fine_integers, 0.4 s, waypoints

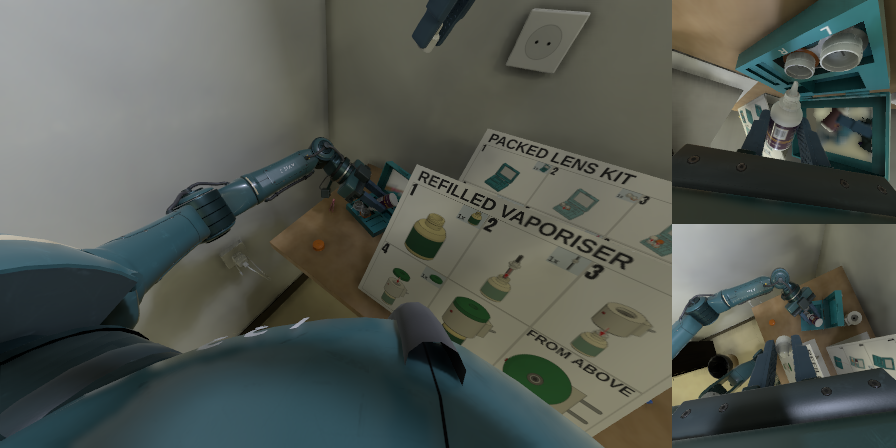R 460 16 455, 22 41 -88, 84 -55 -5, 20. L 577 37 75, 0 -83 -56, 100 -2 2, 35. Base. Head 17 49. Camera 104 23 506, 63 19 -75, 29 -96 0
45996,1556,45462,-24842,-13228,-5805,2032,57662,3749,7479,16513,16118,-8585,3515,0,0,0,2969,8536

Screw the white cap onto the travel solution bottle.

45991,1558,45464,-24881,-13169,-5816,1779,57653,3803,8094,16683,15965,-8505,3262,-29,-18,-12,2840,8497
